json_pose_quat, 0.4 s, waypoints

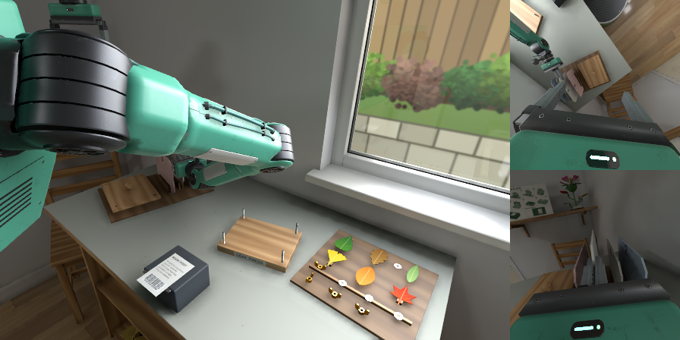R 757 -171 163, 82 57 0, 57 -82 0, 3. L 606 19 541, 0 0 -100, 0 100 0, 110. Base. Camera -252 -444 614, 90 -1 -45, -1 -100 1
{"right": {"position": [0.757, -0.171, 0.163], "rotation": [0.212, -0.676, -0.210, -0.673], "gripper": 0.003}, "left": {"position": [0.606, 0.019, 0.541], "rotation": [0.001, 0.000, -1.000, -0.001], "gripper": 0.110}, "base": [0.000, 0.000, 0.000]}

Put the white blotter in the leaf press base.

{"right": {"position": [0.747, -0.179, 0.236], "rotation": [0.213, -0.675, -0.210, -0.674], "gripper": 0.000}}
